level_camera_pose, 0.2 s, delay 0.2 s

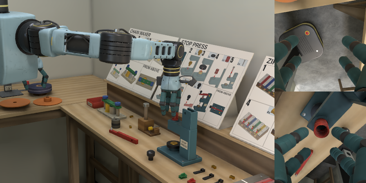R 124 466 1412, 0 100 0, -31 0 -95, 33, tips 18 -25 131, 19 24 131, -19 24 131, -19 -24 131. L -480 493 1858, 0 100 1, 92 0 39, 62, tips 19 39 131, 19 -39 131, -19 -39 131, -19 40 131. Base. Camera 1432, 0 27 96, 100 -1 0
R531616603500600500469500405033t500500500i500500500m500500500r500500500 L380623715500600501592500539062t500500500i500500500m500500500r500500500 B500500500

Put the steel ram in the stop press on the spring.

R524612618500600500477500403036t500498500i500502500m500503500r500497500 L380623715500600501592500539063
